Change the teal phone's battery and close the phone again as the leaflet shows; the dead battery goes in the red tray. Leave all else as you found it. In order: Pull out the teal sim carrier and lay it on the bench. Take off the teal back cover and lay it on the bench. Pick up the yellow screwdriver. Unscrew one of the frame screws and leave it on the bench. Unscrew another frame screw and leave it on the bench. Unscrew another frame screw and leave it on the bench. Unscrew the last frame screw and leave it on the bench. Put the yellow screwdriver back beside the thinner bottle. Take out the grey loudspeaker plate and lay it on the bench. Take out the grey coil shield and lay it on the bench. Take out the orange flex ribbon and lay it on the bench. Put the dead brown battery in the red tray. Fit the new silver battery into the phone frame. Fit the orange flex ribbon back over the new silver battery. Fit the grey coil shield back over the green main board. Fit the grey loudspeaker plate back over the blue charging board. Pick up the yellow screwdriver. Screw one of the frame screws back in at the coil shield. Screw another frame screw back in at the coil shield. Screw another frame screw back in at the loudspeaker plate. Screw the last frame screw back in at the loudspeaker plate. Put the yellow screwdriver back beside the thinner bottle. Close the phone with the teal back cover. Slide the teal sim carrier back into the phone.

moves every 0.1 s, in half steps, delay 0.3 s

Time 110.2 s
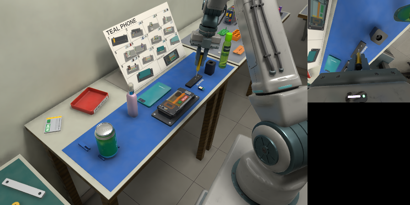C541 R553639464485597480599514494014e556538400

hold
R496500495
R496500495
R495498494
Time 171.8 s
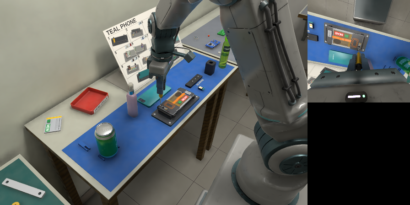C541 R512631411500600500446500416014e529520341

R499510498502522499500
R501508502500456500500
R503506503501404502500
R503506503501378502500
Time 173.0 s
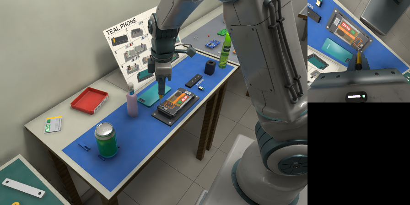C541 R512632411500600500529500404014e536517347

R497506503501370502500
R497506503501370502500
R497506503501370502500
R497506500501368502500
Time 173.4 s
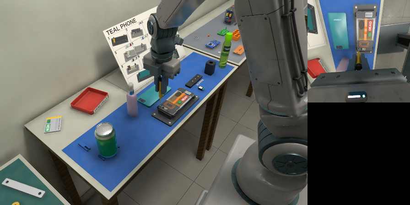C541 R511632411500600499597500474014e542516352

R497506500501368502500
R497506500501370502500
R499506498501370502500
R499506498501370502500
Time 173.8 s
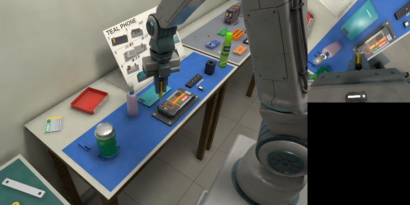C541 R511632411500600500586500550014e546515355

R499506498500370500500
R499506498500370500500
R502506499500370500500
R502506499500370503500
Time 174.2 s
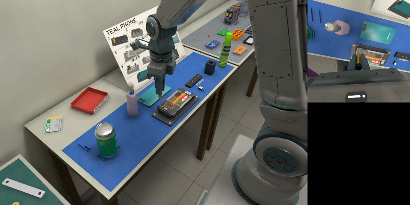C541 R511632411500600500504500600014e549515357

R502506499498370501500
R502506499500370500500
R502506499500378500500
R502506499501418502500
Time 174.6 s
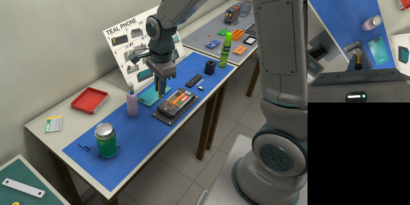C541 R511632410500600500432500574014e553514360

R500506500
hold
hold
R500500500
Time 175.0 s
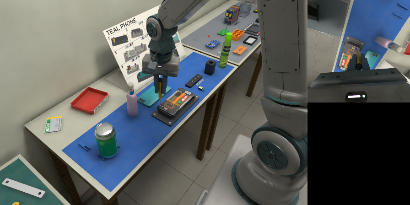C541 R511632410500600500401500514014e555514361

R500496500500506500500
R498494501500546500500
R498494501500594500500
R497498500500620500500
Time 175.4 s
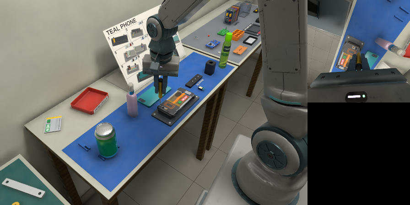C541 R511632410500600500401500514014e555514361

R498500501500626500500
R498500501500626500500
R500500503499626498500
R500500503499626498500e478502487
